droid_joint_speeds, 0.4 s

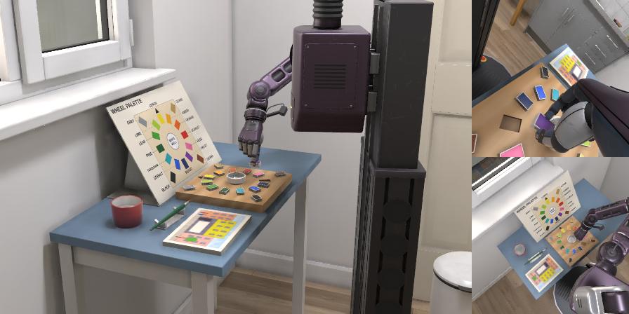R joints 85 103 -125 131 100 -41 -70, 221 -274 87, 0 -4 -100, 17 99 -4, 8, tips 13 25 104, 13 53 105, 6 38 52, -9 35 47, -18 35 43. Torso joints 632. Base. Camera 131 1308 623, 9 -95 -31, -100 -9 -1

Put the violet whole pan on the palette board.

[-0.37, -0.33, 0.01, -0.23, 0.28, -0.03, -0.95, 1.00, 0.000, 0.000, 0.000, 0.000, 0.000, 0.000, 0.000, 0.000, 0.000, 0.000, 0.000, 0.000, 0.000, 0.000, 0.000, 0.000, 0.000, 0.000, 0.000]
